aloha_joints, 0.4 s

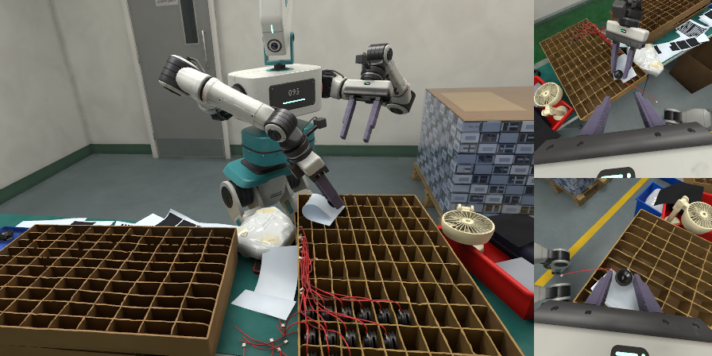R joints -52 137 38 94 -33 45 -57, 532 -177 115, 16 50 -85, 95 -30 0, 49. L joints 79 22 -49 104 -97 90 5, 469 -33 243, 22 -58 -79, -94 -34 -1, 58. Torso joints 235. Camera 1130 -766 554, -77 49 -41, 56 83 -6
[1.375, 0.385, -0.863, 1.811, -1.697, 1.567, 0.095, 0.45, -0.900, 2.398, 0.657, 1.636, -0.581, 0.788, -0.987, 0.38, 0.235]

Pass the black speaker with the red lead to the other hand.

[1.376, 0.383, -0.864, 1.808, -1.698, 1.566, 0.094, 0.45, -0.885, 2.398, 0.659, 1.634, -0.577, 0.803, -0.981, 0.38, 0.235]
